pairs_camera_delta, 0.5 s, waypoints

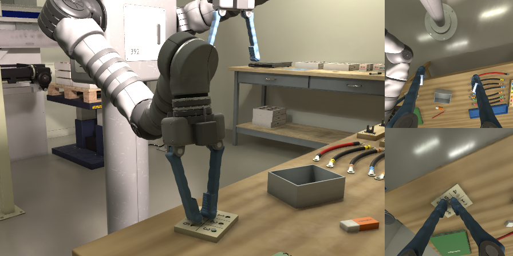R 15 140 638, 9 99 7, 84 -11 53, 11. L 102 -183 988, -1 98 21, 91 -8 40, 124. Camera 299, 1 -98 -22

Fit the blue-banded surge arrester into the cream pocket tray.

R: position x=-1 y=-29 z=-4 grip=+29
